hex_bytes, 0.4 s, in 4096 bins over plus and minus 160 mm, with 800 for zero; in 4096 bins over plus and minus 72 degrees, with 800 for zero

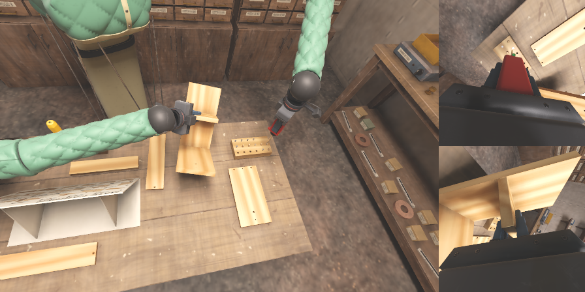R 0 657 522, 52 60 60, 10 -75 66, 16. L 317 636 494, -1 100 1, -63 0 -77, 42. Base. Camera 868, 11 85 51, 99 -13 0

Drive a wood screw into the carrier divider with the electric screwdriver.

72B7C0794A6E6CF661FFF7F57FC7FE800800800B60800800800
